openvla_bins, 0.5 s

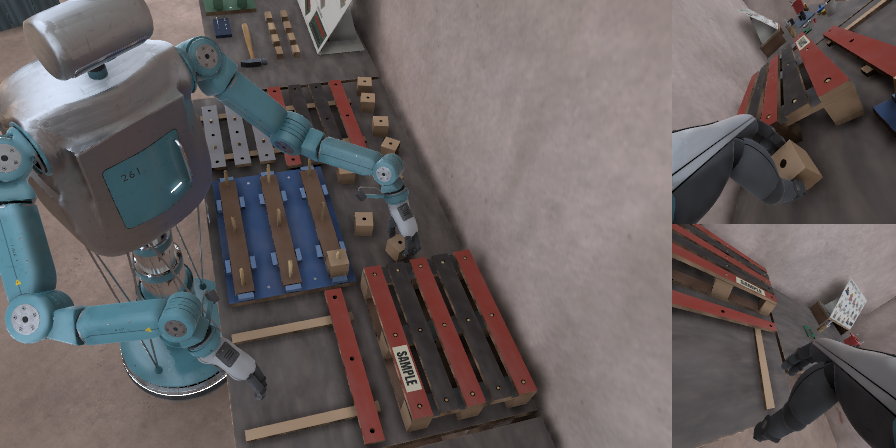R -198 324 1134, -5 62 78, 87 41 -27, 82, tips 15 -2 125, 21 95 126, 4 95 126. L 174 56 1485, -5 62 78, -58 -65 49, 44, tips 15 -18 124, 21 -77 125, 4 -77 125. Base. Camera 1245, 5 -62 -78

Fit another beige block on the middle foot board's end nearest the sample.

128 128 128 128 128 128 219 128 128 128 128 128 128 128 128 128 64 106 66 127 142 146 79 128 132 130 128 125 129 128 126 128 128 128 128
